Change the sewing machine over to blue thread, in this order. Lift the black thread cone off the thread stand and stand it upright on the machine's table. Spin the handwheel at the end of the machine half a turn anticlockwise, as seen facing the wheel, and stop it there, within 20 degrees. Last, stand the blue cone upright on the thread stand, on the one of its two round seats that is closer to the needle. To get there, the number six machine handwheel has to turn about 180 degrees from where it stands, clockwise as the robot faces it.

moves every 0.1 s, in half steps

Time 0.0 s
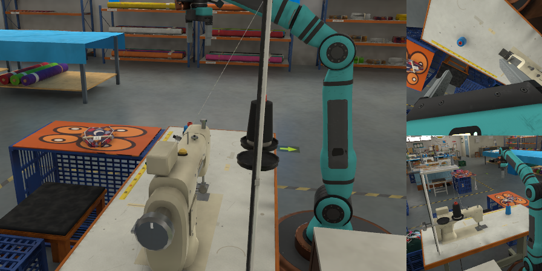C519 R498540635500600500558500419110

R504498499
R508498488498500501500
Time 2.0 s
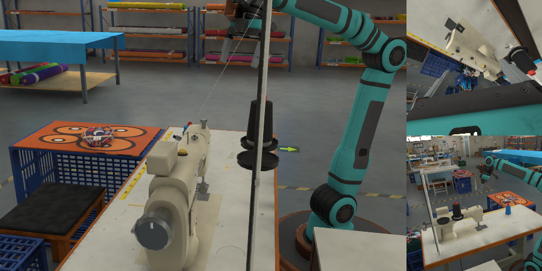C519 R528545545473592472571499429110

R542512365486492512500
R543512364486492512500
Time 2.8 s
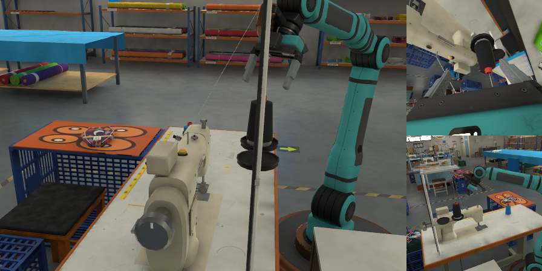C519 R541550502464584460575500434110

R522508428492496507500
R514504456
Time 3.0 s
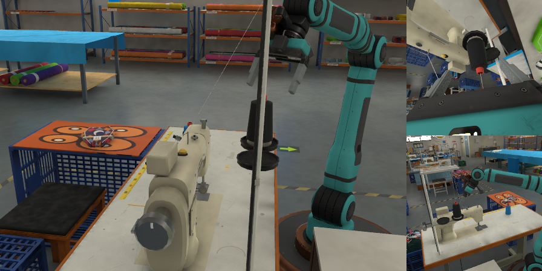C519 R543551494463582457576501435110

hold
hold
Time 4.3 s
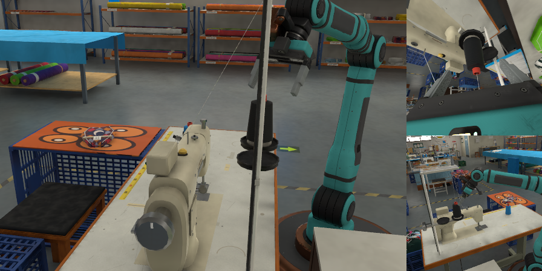C519 R544551492463582457576500435110

R482538479
R476550473
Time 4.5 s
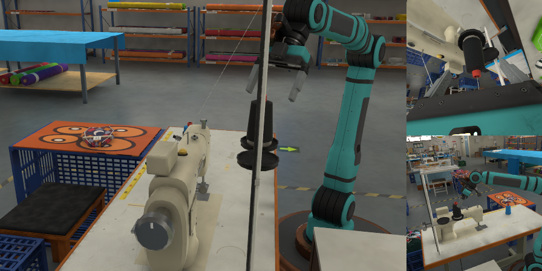C519 R542555490463582457576500435110

R474556470
R474558470
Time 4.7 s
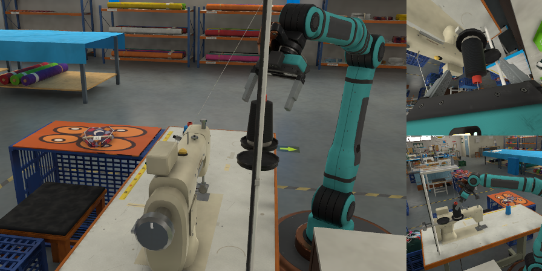C519 R540559488463582457576500435110

R474556470
R476552473
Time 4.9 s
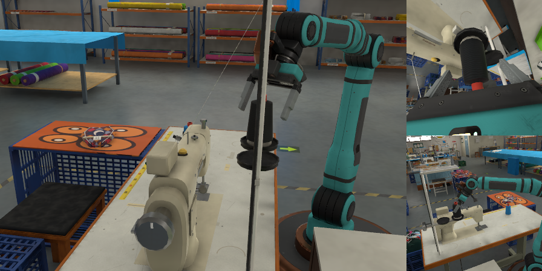C519 R537565485463582457576500435110

R480544477
R486532483
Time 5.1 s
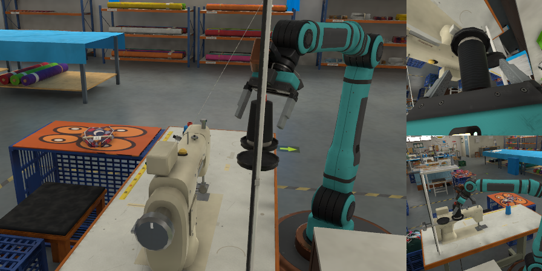C519 R535569482463582457576500435110

R493518492
hold
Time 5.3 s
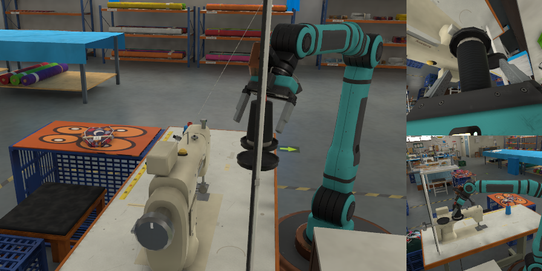C519 R534571482463582457576500435110

R500500500
R501498502500500500460
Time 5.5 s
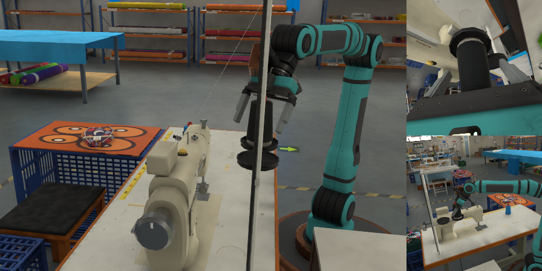C519 R534571482463582457576500435110

R501498502500500500460
R501498502500500500460
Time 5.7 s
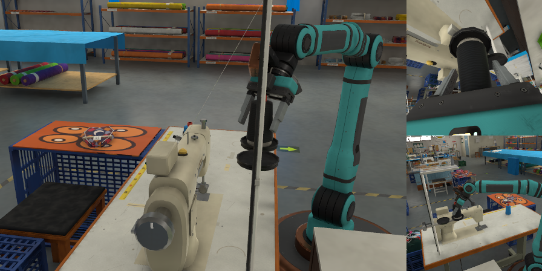C519 R534571482463582457576500435071

R501496502500500500460
R501496502500500500460
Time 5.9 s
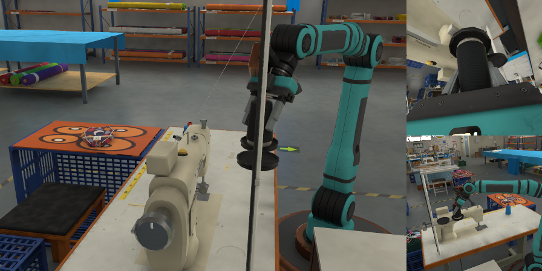C519 R534571482463582457576500435056

R501498502500500500490
R501494502500500500490
R501478502500500500490
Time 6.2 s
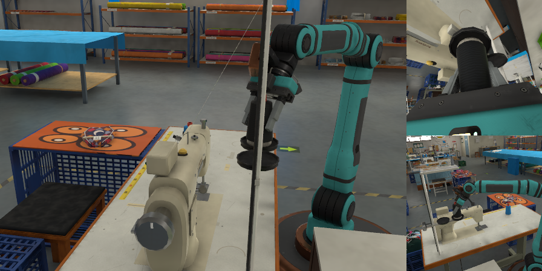C519 R534571481463582457576500435056

R501458502
R503450503
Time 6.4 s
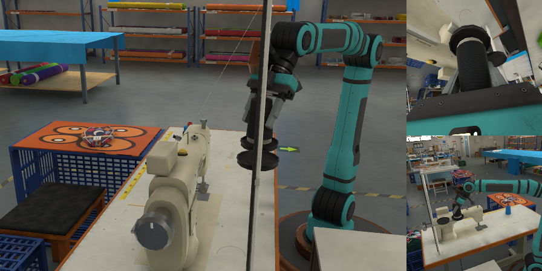C519 R534569481463582457576500435056

R503450503
R501468502
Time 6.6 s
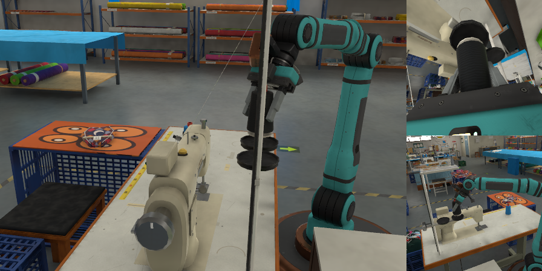C519 R534565482463582457576500435056

R501482502
R501494502
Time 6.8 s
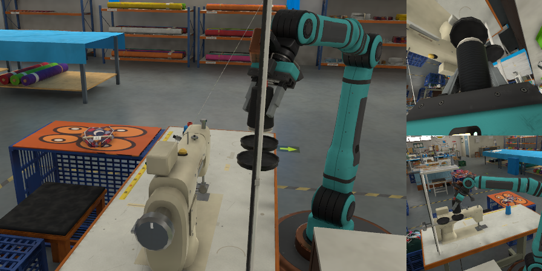C519 R534563482463582457576500435056

hold
hold
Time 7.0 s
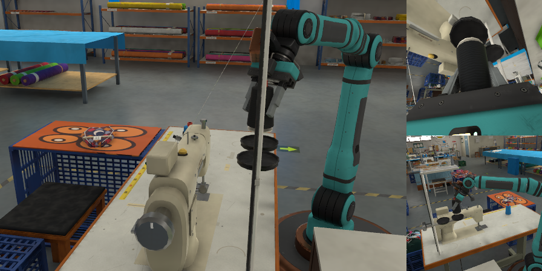C519 R534563482463582457576500435056

R500496521498502501500
R500496545498504501500
